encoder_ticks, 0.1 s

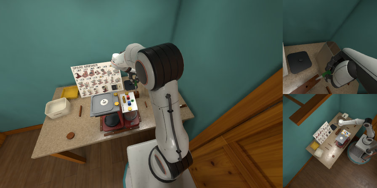R joints -15 22 101 -62 65 83, 659 31 214, -1 0 -100, 50 -87 0, 10, tips 21 49 176, 34 81 178, 8 81 178, -14 58 81, -31 59 74. Torso joints 515. Base. Camera 17 139 827, 62 -15 -77, -24 -97 0
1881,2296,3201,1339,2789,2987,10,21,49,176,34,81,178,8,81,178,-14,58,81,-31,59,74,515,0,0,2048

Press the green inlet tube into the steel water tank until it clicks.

1881,2268,3180,1348,2834,2931,0,24,67,171,32,72,175,8,73,175,-14,60,79,-31,60,72,515,0,0,2048
